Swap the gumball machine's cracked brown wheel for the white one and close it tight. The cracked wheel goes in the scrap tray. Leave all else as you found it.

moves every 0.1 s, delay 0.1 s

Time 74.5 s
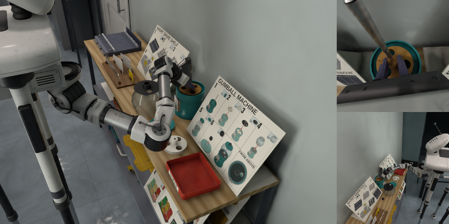C537 R527685551558571541558500418024e490672442

R500452501e508472506
R500444501e509466510
R500440501
R500441501
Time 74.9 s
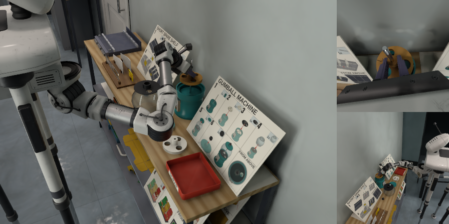C537 R527667551558571540558500418024e493659445

R500445501
R500454502
R500468501
R500475500501501500500
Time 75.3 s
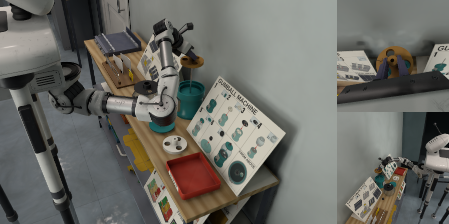C537 R527647551558571540558499419024e494647448

R501475497501502500500
R500477487500503500500
R500486474500503500500
R499501462500504500500
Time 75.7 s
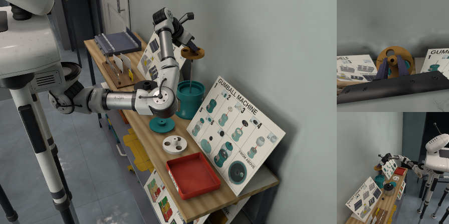C537 R526638548559571539556500417024e493643446

R499517453500505500500
R499528449500505500500
R499531448500505500500e481533457
R499531448500505500500
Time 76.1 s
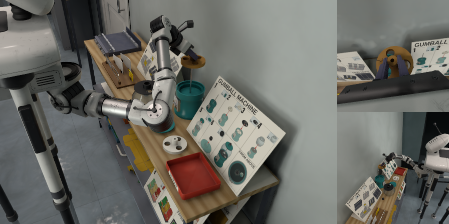C537 R526647526562570535549500413024e488653429

R498531448500505501500
R498531448500505501500
R498531449499505501500
R498531449499506500500
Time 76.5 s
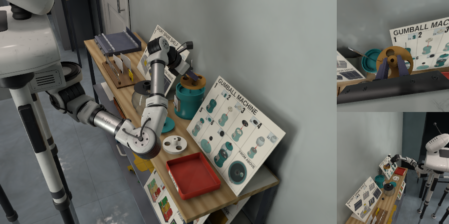C537 R526658507564570532544501410024e475667412

R498531449500506500500
R498531448500505500500
R499531448500505501500
R499531448500505501500
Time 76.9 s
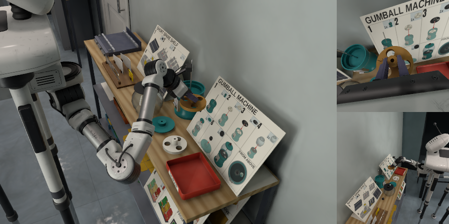C537 R525672484566570526536500407024e456680399

R498530448500505500500
R498530449500505500500
R498530449500506500500
R498531448500506500500
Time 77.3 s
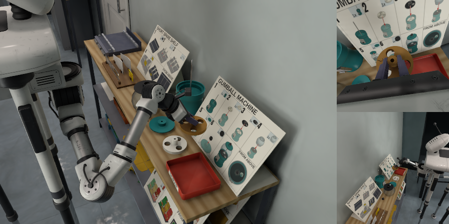C537 R525685462568570521529500404024e435693394

R498531448500506500500
R499532452500505501500e457524506
R499535459499505501500e463523509
R499534471499504500500
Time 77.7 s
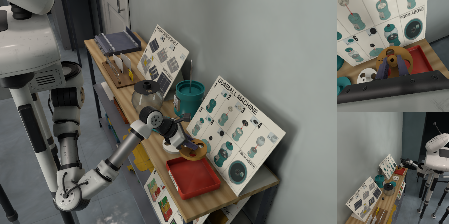C537 R524698443569571516522500402024e416703396

R499528485500503500500e481519512
R499517495e492517513
R500508499e498511509
hold
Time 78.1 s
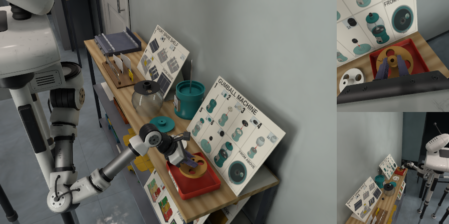C537 R524707439569571514519500402024e411710400

hold
hold
Re501504504
Re504513513
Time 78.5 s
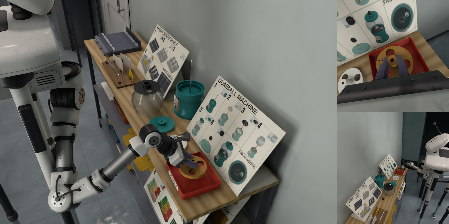C537 R524707439569571514519500402024e411710401

R500499501e506521521
Re508523524
Re508522525
Re508520524
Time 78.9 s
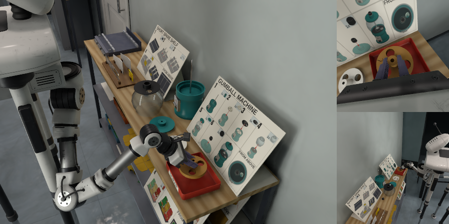C537 R524707439569571514519500402024e414719410

R500504500
R500509501
R500517500e491511515
R500523501e489514521
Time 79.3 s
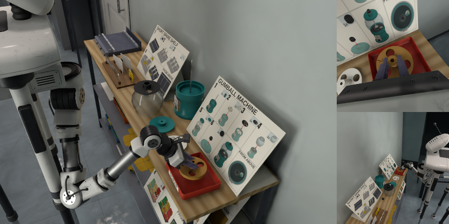C537 R524710439569571514519500402024e413724416

R500523500e489515523
R499519500e493514521
R499513500e495510516
R500509501
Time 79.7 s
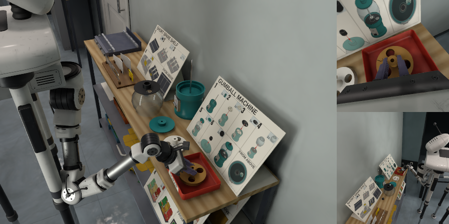C537 R524719439569571513519500402024e410730425

R500505500
R500503500500500500500
R500503500
hold
R500503500500500501522
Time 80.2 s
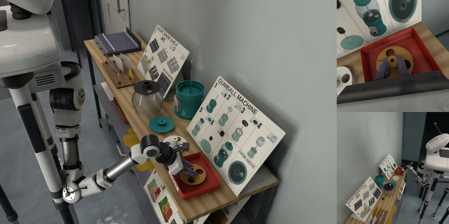C537 R524719439570570513519499402024e409730426

hold
hold
hold
hold
hold
